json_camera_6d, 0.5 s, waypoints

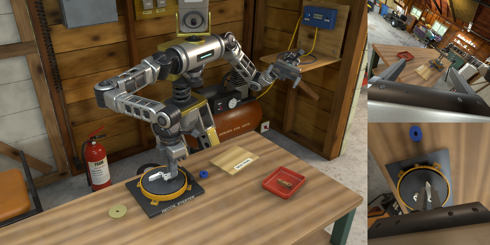R -38 164 1072, 3 87 49, 54 40 -75, 11. L 407 -182 1345, -45 51 -74, -87 -45 21, 110. Base. Camera 745, -4 -87 -49
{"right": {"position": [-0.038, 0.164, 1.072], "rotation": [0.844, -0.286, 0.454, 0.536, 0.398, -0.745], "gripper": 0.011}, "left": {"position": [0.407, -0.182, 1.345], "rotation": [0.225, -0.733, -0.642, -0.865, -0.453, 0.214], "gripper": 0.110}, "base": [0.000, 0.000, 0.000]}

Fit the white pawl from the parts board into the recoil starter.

{"right": {"position": [-0.038, 0.169, 1.075], "rotation": [0.844, -0.286, 0.453, 0.535, 0.396, -0.746], "gripper": 0.006}, "left": {"position": [0.407, -0.182, 1.345], "rotation": [0.225, -0.733, -0.642, -0.865, -0.453, 0.215], "gripper": 0.110}, "base": [0.000, 0.000, 0.000]}
